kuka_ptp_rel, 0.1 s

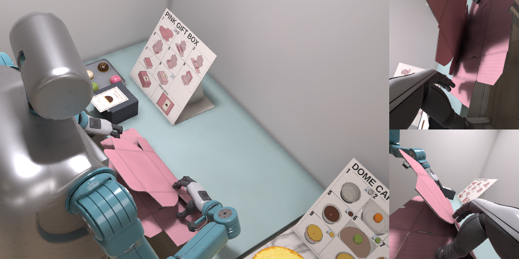R joints 13 19 -10 84 83 -75 -57, 392 -115 33, -20 52 -83, 49 79 38, 74, tips 17 3 125, 21 92 125, 4 92 125. L joints -12 40 -29 130 -7 -57 13, 347 227 39, 27 29 -92, -83 55 -7, 85, tips 16 3 125, 21 -97 125, 4 -97 126. Torso joints 364. Base. Camera -250 -691 1319, 50 44 -74, 74 -66 11

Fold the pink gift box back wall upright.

R: GRIP(81.7)
L: PTP_REL {A1 2.50, A2 0.08, A3 1.74, A4 -1.86, A5 7.66, A6 -0.52, A7 1.37}
L: GRIP(85.7)
